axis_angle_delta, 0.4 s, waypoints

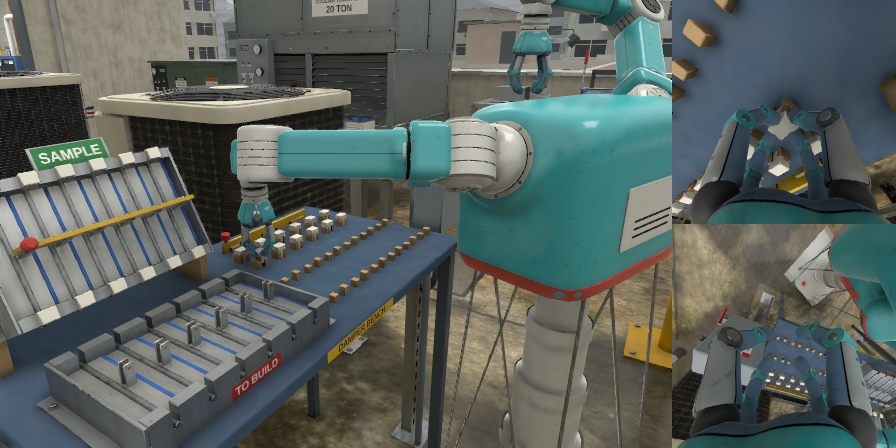R 271 -197 396, 0 0 -100, 0 100 0, 40, tips 0 -27 123, 26 0 123, 0 26 123, -26 0 123. L 528 407 43, 1 0 -100, -36 93 0, 20, tips 0 16 122, 14 0 121, 0 -18 122, -14 0 121. Base. Camera -448 859 488, 77 -54 -34, -57 -82 -1

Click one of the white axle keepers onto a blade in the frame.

right position: 0.0 0.0 0.0; gripper: 4.0; thumb: 0.0 0.0 0.0; index: 0.0 0.0 0.0; middle: 0.0 0.0 0.0; ring: 0.0 0.0 0.0
left position: -2.6 0.5 7.1; gripper: 0.5; thumb: 0.0 -3.4 -3.0; index: -4.0 0.0 -4.4; middle: 0.0 4.5 -4.9; ring: 4.0 0.0 -4.5
base: 0.0 0.0 0.0
